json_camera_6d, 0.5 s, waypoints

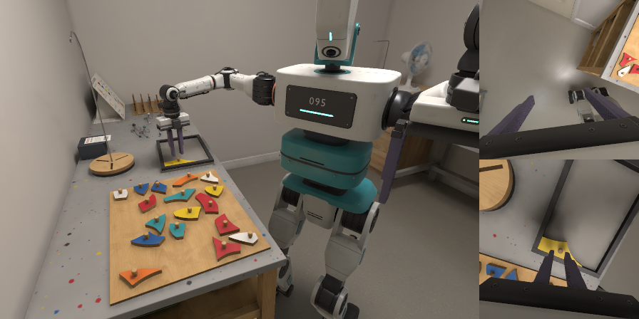R -274 -32 1164, 2 89 46, 82 -27 50, 26. L 300 79 410, 2 89 46, -78 -28 57, 128. Base. Camera 573, -2 -89 -46
{"right": {"position": [-0.274, -0.032, 1.164], "rotation": [-0.569, -0.369, 0.735, 0.822, -0.272, 0.500], "gripper": 0.026}, "left": {"position": [0.300, 0.079, 0.410], "rotation": [-0.629, 0.365, -0.686, -0.777, -0.277, 0.566], "gripper": 0.128}, "base": [0.000, 0.000, 0.000]}

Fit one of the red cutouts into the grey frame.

{"right": {"position": [-0.258, -0.006, 1.054], "rotation": [-0.874, -0.211, 0.438, 0.486, -0.408, 0.773], "gripper": 0.026}, "left": {"position": [0.299, 0.079, 0.409], "rotation": [-0.630, 0.365, -0.686, -0.777, -0.277, 0.566], "gripper": 0.128}, "base": [0.000, 0.000, 0.000]}
